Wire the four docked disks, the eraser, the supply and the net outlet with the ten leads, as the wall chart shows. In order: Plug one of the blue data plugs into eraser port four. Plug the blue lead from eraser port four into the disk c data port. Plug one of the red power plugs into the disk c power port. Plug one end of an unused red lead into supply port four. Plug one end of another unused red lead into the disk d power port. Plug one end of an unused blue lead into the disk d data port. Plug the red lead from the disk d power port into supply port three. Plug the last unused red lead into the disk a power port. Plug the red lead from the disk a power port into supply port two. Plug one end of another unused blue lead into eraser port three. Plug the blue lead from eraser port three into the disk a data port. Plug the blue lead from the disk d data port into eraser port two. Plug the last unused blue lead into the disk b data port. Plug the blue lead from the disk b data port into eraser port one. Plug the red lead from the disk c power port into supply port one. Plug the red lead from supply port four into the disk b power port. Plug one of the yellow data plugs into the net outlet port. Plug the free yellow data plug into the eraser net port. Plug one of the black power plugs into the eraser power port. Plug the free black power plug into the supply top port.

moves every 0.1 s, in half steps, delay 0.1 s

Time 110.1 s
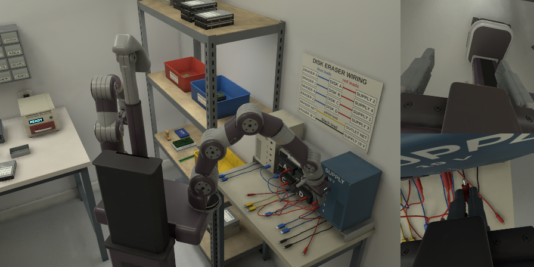C531 R611749527530594516547500412009e539653522 L412728622500600500595500470094e409638563

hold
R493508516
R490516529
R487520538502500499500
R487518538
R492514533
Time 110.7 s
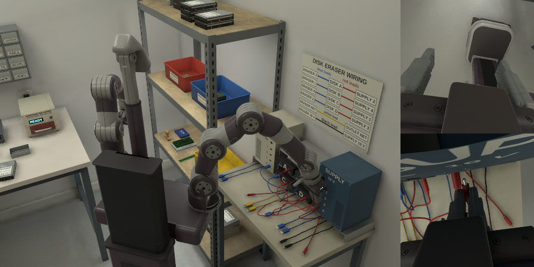C531 R609753533531594517547500412009e539653525 L412728622500600500595500470094e409638563

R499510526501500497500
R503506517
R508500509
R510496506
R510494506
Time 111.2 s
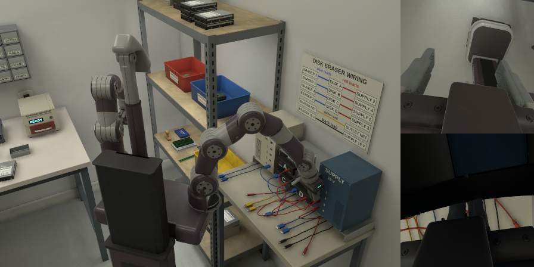C531 R610755538531593517547500412007e540654527 L412728622500600500595500470094e409638563

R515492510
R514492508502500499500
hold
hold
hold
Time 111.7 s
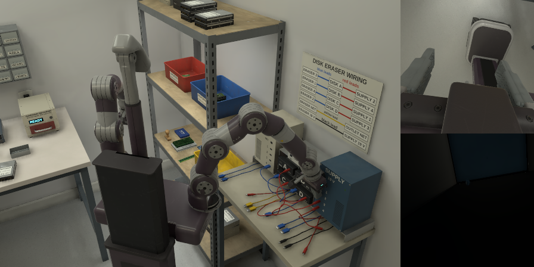C531 R612754539532593518547501412000e542655528 L412728622500600500595500470094e409638563

R498498501500500500522
hold
hold
hold
R497498499
R491492496503500493500
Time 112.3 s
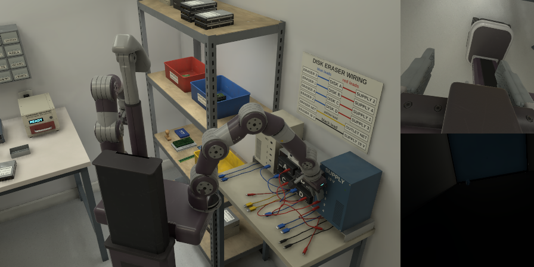C531 R612754539532593518547501412022e542655528 L412728622500600500595500470094e409638563

R484488493504500491500
R487490494502500492500
R493494497501500497500
hold
R500500500
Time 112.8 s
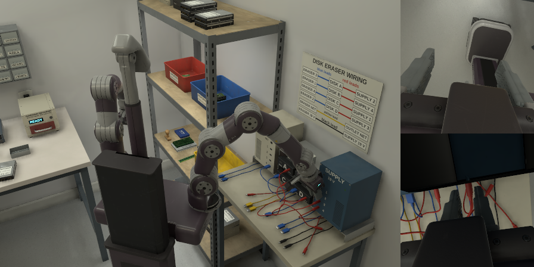C531 R610752538536591519547500412022e538653527 L412728622500600500595500470094e409638563

hold
R499498498500500500496
R497498483505506501500
R494500459512514505500
R490512443518526508500
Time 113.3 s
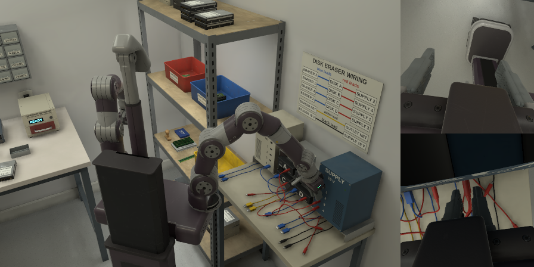C531 R611753536536591520545503411018e538653526 L412728622500600500595500470094e409638563

R487528435525540506500
R486546445525548504500
R484562458524550502500
R485572479520548502500
R490576499514542501500
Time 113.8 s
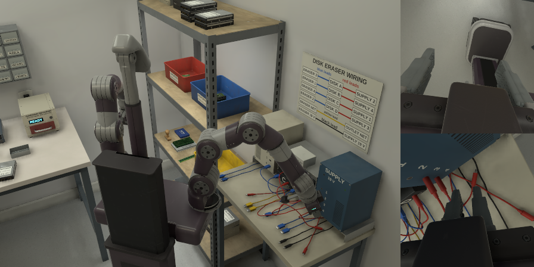C531 R607764523540588526508524403018e540659518 L412728622500600500595500470094e409638563

R494568513509532499500
R494554517506522499500
R496534514503514498500
R498514508
hold
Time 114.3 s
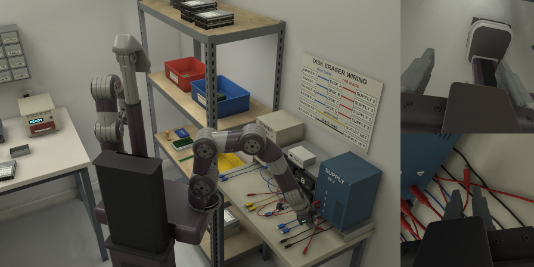C531 R606779525546586522486531406018e542671519 L412728622500600500595500470094e409638563

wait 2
R500500500
R501504502
R504508502500498500500
R504510502
R504508502
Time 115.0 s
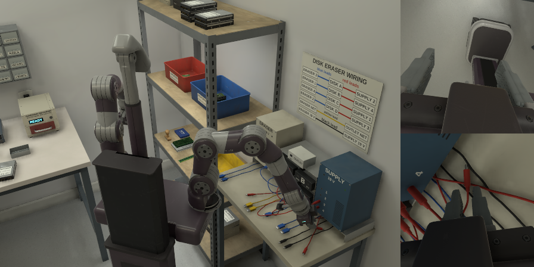C531 R607780526546586522487531406018e542672519 L412728622500600500595500470094e409638563

R502508503
R505508504500498500500
R505508504
R504506502
R500504500
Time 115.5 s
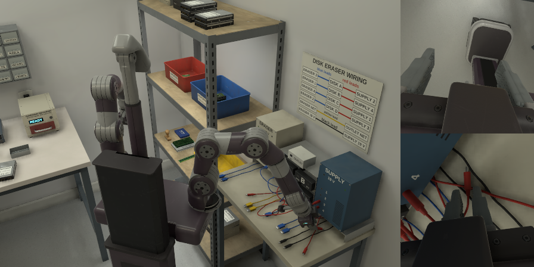C531 R608782527545586522488531406018e544675519 L412728622500600500595500470094e409638563

R500500500500500500500
hold
hold
R497498499500500500482
hold
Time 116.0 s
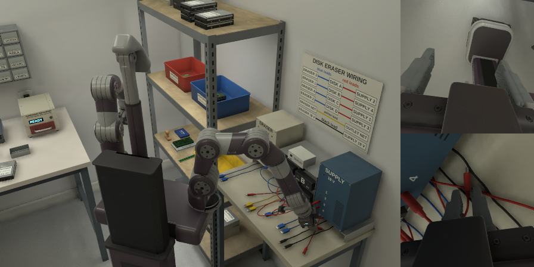C531 R608783527545586523488531406018e544675519 L412728622500600500595500470094e409638563

hold
R500498500
hold
hold
hold
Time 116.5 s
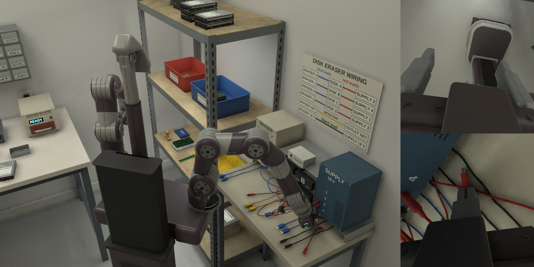C531 R608783527545586523488531406002e545675519 L412728622500600500595500470094e409638563

hold
R497484488492498510500
R495472473482496520500
R496480470480496521500
R498494473480498517500
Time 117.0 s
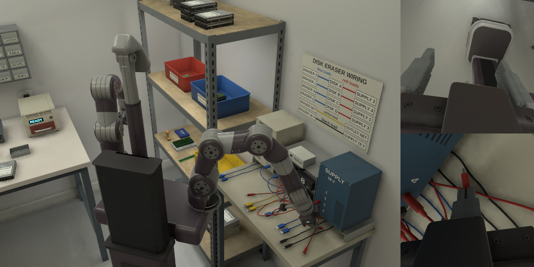C531 R608780524539590518488525404002e548670519 L412728622500600500595500470094e409638563

R500500477480500514500
R500500477479500512500
R501500478480498509500
R505500476485498502500
R502500471488500491500
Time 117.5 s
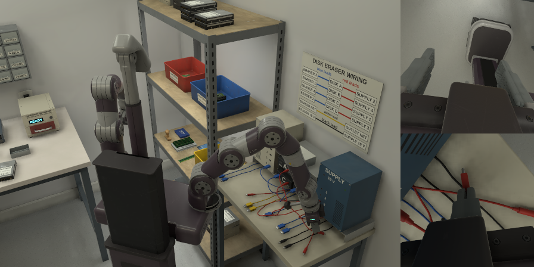C531 R609780518527596502488506401002e558664520 L412728622500600500595500470094e409638563

R499502468490502483500
R502502476495502480500
R501506478498500480500
R500514481499498482500
R501522483496500486500
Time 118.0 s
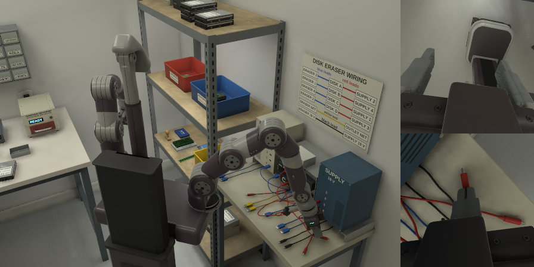C531 R609781512539592495487500401002e558665518 L412728622500600500595500470094e409638563

R500516488
R500506496498500497500
hold
hold
hold
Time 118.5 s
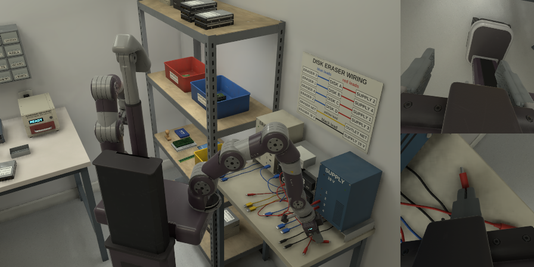C531 R610785509545589494488500401002e560668516 L412728622500600500595500470094e409638563

hold
hold
R497498499500500500520
hold
hold
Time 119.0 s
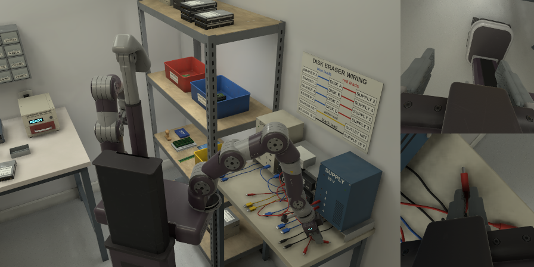C531 R610785509545589494488500401021e560668516 L412728622500600500595500470094e409638563

hold
R503488501496500500500
R510474501487498501500
R516476500491498508500
R519492500507498519500
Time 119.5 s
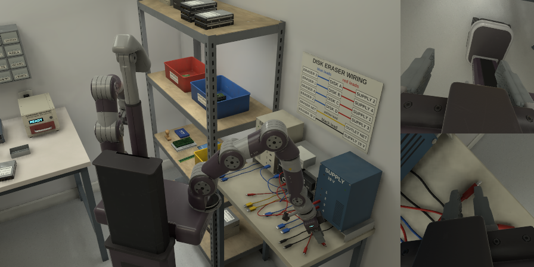C531 R611782509544589490488494401022e559667518 L412728622500600500595500470094e409638563

R518502499517498520500
R510502497510498513500
R501498497e495506496 Le500498500
hold
hold
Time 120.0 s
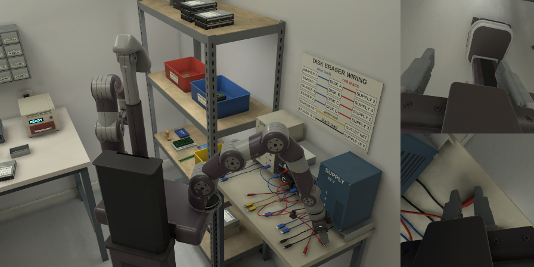C531 R614782509534594496490500401022e560668516 L412728622500600500595500470094e409638563

hold
R497480499503514501500
R496462500505528501500
R494466501505540501500
R493484500504548500500
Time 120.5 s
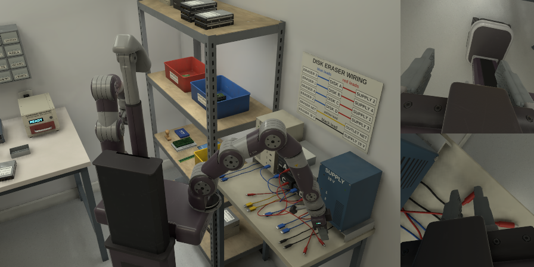C531 R614777509533594494478502403022e558665517 L412728622500600500595500470094e409638563

R495494499504552500500
R496496500504562500500
R491496501503576498500
R489498502503586493500
R488500503503588489500
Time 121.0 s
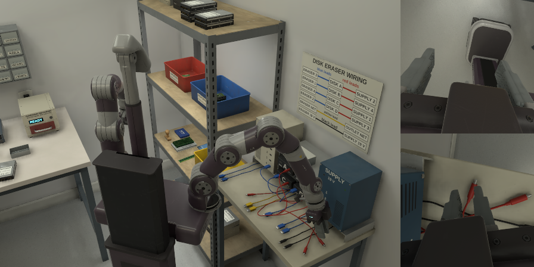C531 R612777509526595481429505430022e556665522 L412728622500600500595500470094e409638563

R489512502501568490500
R492532502501540495500
R496532500501518497500
R498516501
hold
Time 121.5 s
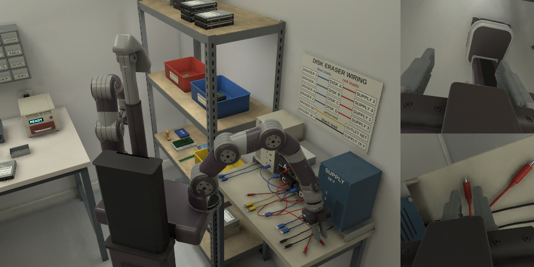C531 R611782509521593471407510465022e558671526 L412728622500600500595500470094e409638563

hold
R497498499
hold
hold
R499502498
R499508498
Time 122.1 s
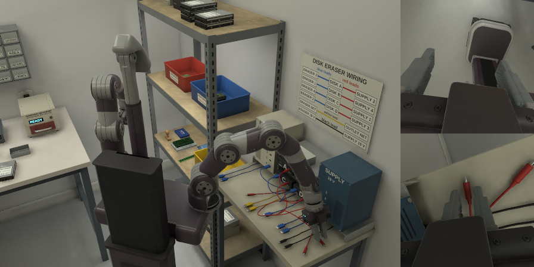C531 R611782509521593471407510465022e558671526 L412728622500600500595500470094e409638563

R499510498
R500510500502502499500
R500508500
R499508498500500500500
R500506496
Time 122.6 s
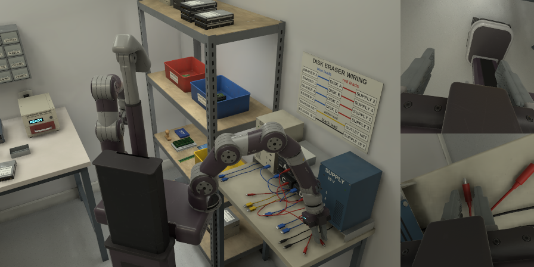C531 R611785509521594472407511466022e560673526 L412728622500600500595500470094e409638563

R500506493
R498498501
hold
hold
R499498498
